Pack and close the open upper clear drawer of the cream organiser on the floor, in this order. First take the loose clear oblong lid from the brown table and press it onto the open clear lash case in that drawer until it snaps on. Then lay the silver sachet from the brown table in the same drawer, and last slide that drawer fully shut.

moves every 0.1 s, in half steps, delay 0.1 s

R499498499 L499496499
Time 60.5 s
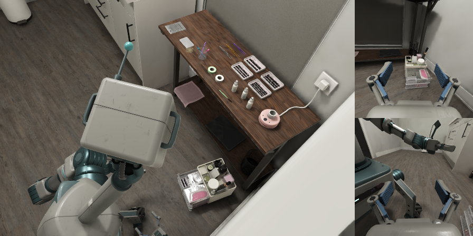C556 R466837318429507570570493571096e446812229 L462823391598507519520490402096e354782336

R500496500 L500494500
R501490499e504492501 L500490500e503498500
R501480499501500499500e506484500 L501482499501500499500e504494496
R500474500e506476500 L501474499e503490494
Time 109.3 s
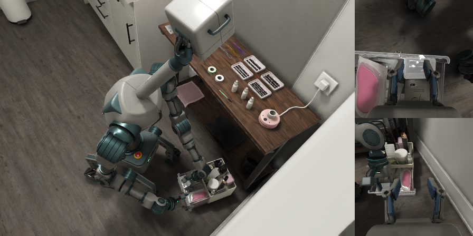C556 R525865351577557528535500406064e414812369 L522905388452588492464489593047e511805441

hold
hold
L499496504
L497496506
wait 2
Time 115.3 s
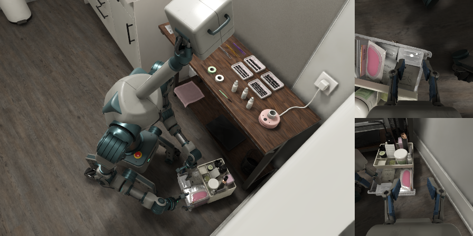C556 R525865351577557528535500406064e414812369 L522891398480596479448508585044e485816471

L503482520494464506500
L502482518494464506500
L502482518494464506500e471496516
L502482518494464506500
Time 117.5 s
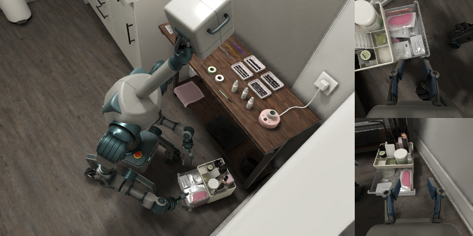C556 R525865351577557528535500406064e414812369 L525876415505586450400500490044e452809475

R503478500499500499500e506486500 L504478499e501484490
R503470500e506478500 L501472499500500497500e500478489
R500466500e504472501 L500468500e498472490
R500460500500500500500e504466501 L501462501e500466489
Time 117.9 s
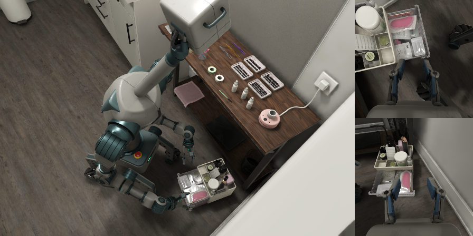C556 R526861350578557528535499406064e414809370 L526872414505586450400501491044e452807473

R500454500e504462501 L500454500e500462489
R500450500e504460501 L499450499e497460489
R500444500500500500500e503460503 L500446500500500500500e497460489
R500446500e501460501 L501448501e498460490
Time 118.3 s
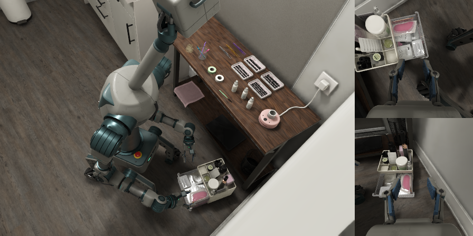C556 R527852350578556528535499406064e414802370 L527863414506586450400501491044e451798471

R500452500e503460500 L501452501e500460492
R500456503e504460501 L500456500e501460493
R499458501e504460501 L499456501e500460494
R499456501e503460500 L499456501e500460494
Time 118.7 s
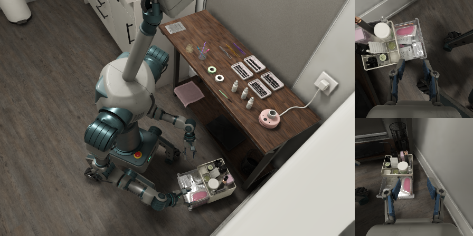C556 R527841350578556528535499406064e414793371 L527853414506586450400501490044e450790469

R500454500e503460500 L500456500e500460494
R499458501e503460500 L500458500e501460496
R499458501e503460500 L499456501e501460496
R500456500e503460500 L499456501e500460494
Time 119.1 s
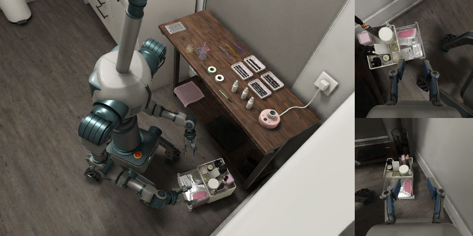C556 R527833350578556528535499406064e415784371 L527845414506586450400501491044e450781469

R500454500e504460501 L499454501e500460494
R499456501e501460501 L499456501e501460496
R499456501e501458501 L499458501e501460496
R499458501e503458500 L499460501e501460496
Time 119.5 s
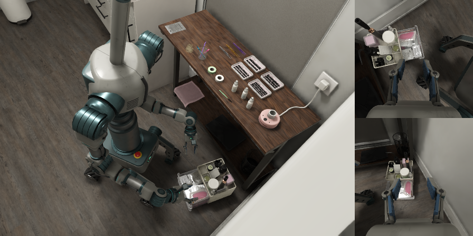C556 R527823350578556528535499406064e415775371 L527834414506586450400501491044e449772468

R499458501e503458500 L499460501e501460496
R499460501e503458500 L499458501e501460496
R497454500e501458501 L499454501e501458496
R497454500e501458501 L497456500e501458496
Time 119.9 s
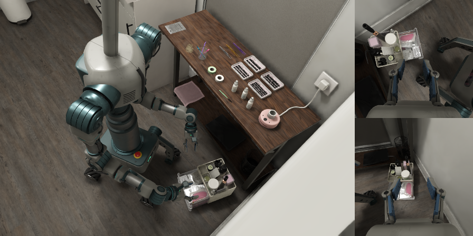C556 R527816350578556528535499406064e415766372 L527827414506586450400501490044e449763467

R499458501e503458500 L497458500e501458496
R499460501e504458501 L499458501e501458496
R499456501e504458501 L499454501e501458496
R499456501e503458500 L499456501e501458496
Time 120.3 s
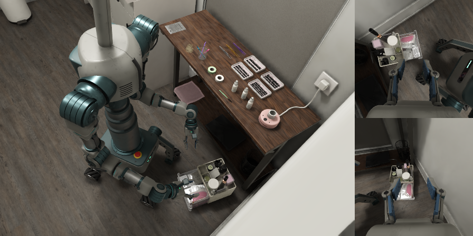C556 R526806350578556528535499406064e415757372 L527817414506586450400501491044e449754466

R499456501e503458500 L499456501e501458496
R499458501e503458500 L499458501e501458496
R499456501e503458500 L499456501e501458496
R499456501e503458503 L499456501e501458496
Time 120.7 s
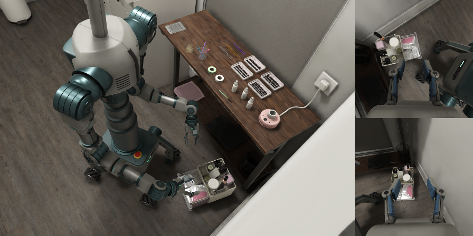C556 R526797350578556528535499406064e415748372 L526808414506586450400501491044e448745465

R499456501e503458503 L499456501e501458496
R499458501e503458500 L499458501e503458494
R497458500e503458500 L497460503500500503500e503458494
R497456500e501458501 L497458503e503458494
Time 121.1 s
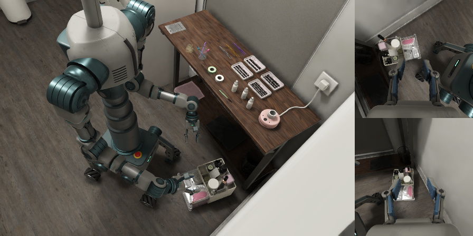C556 R526788350578556528535499406064e415739373 L526800414506586450400501491044e448736465

R499458501e504458501 L500458500e501458496
R500458503500500503500e504458501 L497458500e500458494
R499460501e503458500 L497458500e500458494
R499458501500500500500e501458501 L499458501e500456494
